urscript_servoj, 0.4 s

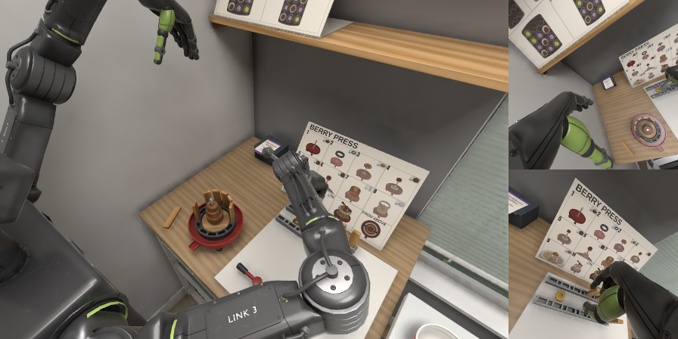R joints 107 42 -109 91 68 -68 71, 600 -241 1048, -2 1 -100, 96 -28 -2, 15, tips 15 26 124, 15 68 125, 6 43 74, -10 40 66, -21 40 59. L joints 137 3 -86 29 96 -113 33, 499 92 1440, -22 -3 -97, -97 -9 22, 96, tips 15 12 123, 21 -106 124, 4 -106 125, -13 -107 122, -28 -104 102. Torso joints 459. Base. Camera 107 -417 1651, 58 43 -69, 58 -81 -2
servoj([1.8589, 0.7408, -1.8977, 1.5831, 1.1907, -1.1854, 1.2364]) # right
rq_move(216) # right
set_thumb([0.015, 0.026, 0.124]) # right
set_index([0.015, 0.068, 0.125]) # right
set_middle([0.006, 0.043, 0.074]) # right
set_ring([-0.010, 0.040, 0.066]) # right
set_little([-0.021, 0.040, 0.059]) # right
servoj([2.3891, 0.0557, -1.4996, 0.5131, 1.6696, -1.9714, 0.5744]) # left
rq_move(0) # left
set_thumb([0.015, 0.012, 0.123]) # left
set_index([0.021, -0.106, 0.124]) # left
set_middle([0.004, -0.106, 0.125]) # left
set_ring([-0.013, -0.107, 0.122]) # left
set_little([-0.028, -0.104, 0.102]) # left
set_torso([0.459])
set_base([0.000, 0.000, 0.0000])

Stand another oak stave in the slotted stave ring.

servoj([1.7794, 0.8051, -1.9020, 1.3612, 1.2839, -0.9455, 0.8394]) # right
set_middle([0.006, 0.044, 0.074]) # right
set_ring([-0.010, 0.040, 0.065]) # right
servoj([2.3897, 0.0549, -1.5000, 0.5097, 1.6692, -1.9722, 0.5715]) # left
set_base([0.000, 0.000, 0.0003])
